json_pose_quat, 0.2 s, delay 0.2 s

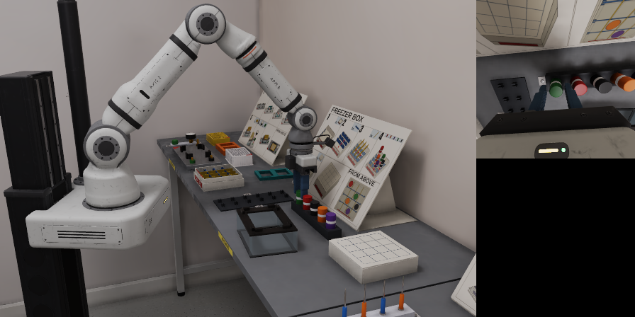R 569 163 910, -1 -1 -100, 41 -91 0, 36. Base. Camera 554 -1178 1410, -12 95 -28, 99 12 -3
{"arm": {"position": [0.569, 0.163, 0.910], "rotation": [0.003, 0.977, 0.212, -0.004], "gripper": 0.036}, "base": [0.000, 0.000, 0.000]}

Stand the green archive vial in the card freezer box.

{"arm": {"position": [0.569, 0.163, 0.909], "gripper": 0.020}}
